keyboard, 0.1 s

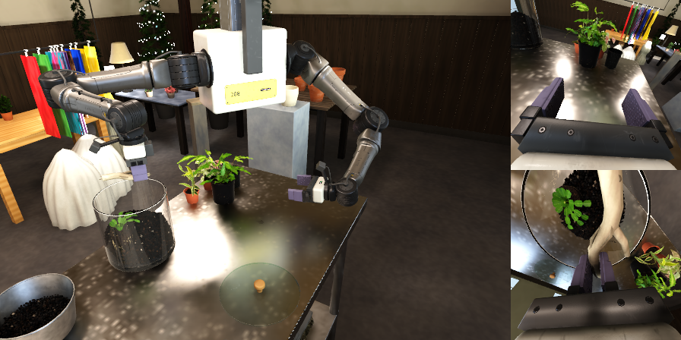R -339 453 848, 0 100 0, -33 0 94, 16. L 129 611 1024, -92 9 39, 39 0 92, 94. Base. Camera 711, -1 47 88, 100 2 0

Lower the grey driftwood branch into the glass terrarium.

R> f3 x5
